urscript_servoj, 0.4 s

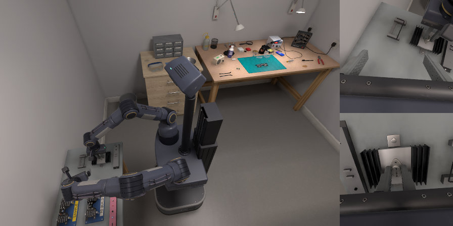R joints -37 58 -34 75 11 58 100, 554 -52 32, 0 0 -100, 100 0 0, 18. L joints 9 44 13 69 17 56 97, 632 110 152, 22 -68 -70, -95 -31 0, 110. Torso joints 444. Base. Camera 179 595 1150, -11 -65 -75, -98 18 0
servoj([-0.6497, 1.0201, -0.5953, 1.3065, 0.1896, 1.0120, 1.7421]) # right
rq_move(213) # right
servoj([0.1576, 0.7646, 0.2305, 1.2049, 0.3000, 0.9714, 1.6866]) # left
rq_move(0) # left
set_torso([0.444])
set_base([0.000, 0.000, 0.0000])

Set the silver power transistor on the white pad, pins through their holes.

servoj([-0.6461, 1.0182, -0.5913, 1.3093, 0.1943, 1.0069, 1.7385]) # right
rq_move(178) # right
